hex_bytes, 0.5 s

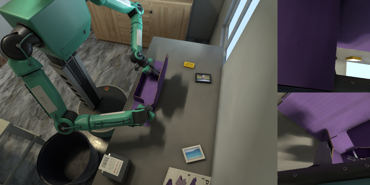R -6 945 441, 28 78 55, -78 -15 60, 0. L 65 952 724, 73 63 -26, 34 0 94, 2. Base. Camera 1812, -7 85 52, 100 9 0

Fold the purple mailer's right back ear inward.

7AD965918B48748B0BFFF800800800800800800FFF800800800
